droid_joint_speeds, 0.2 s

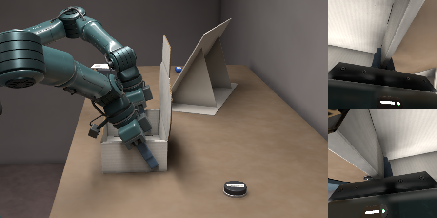R joints 118 27 -125 104 -102 56 -99, 540 -112 27, 50 0 -87, -2 100 -1, 9. L joints 110 30 -113 97 -91 69 -113, 532 123 30, 30 1 -95, -2 100 0, 9. Torso joints 274. Base. Camera 505 -1153 500, 6 95 -31, 100 -6 0

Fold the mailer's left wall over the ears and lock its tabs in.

[0.00, 0.00, 0.00, -0.01, 0.00, 0.00, 0.00, 0.94, 0.02, 0.07, -0.17, 0.41, -0.81, -0.26, 0.68, 0.94, -0.001, 0.000, 0.000, 0.00]
